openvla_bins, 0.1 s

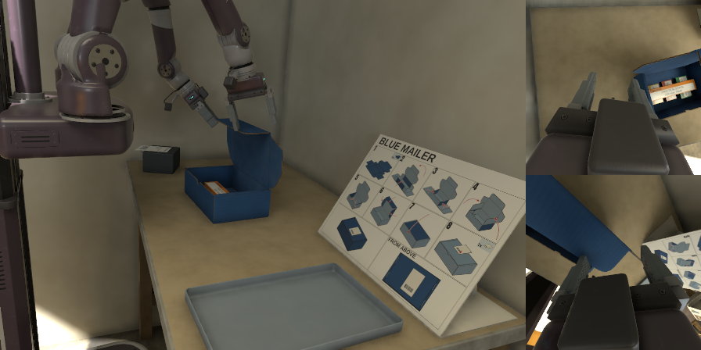R -21 -141 1055, 22 88 42, 97 -14 -22, 94. L -170 -186 1364, 61 74 29, 9 30 -95, 60. Base. Camera 1235, 8 -95 -29

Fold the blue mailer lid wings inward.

130 130 136 119 96 120 255 128 128 128 128 128 128 162 128 128 128
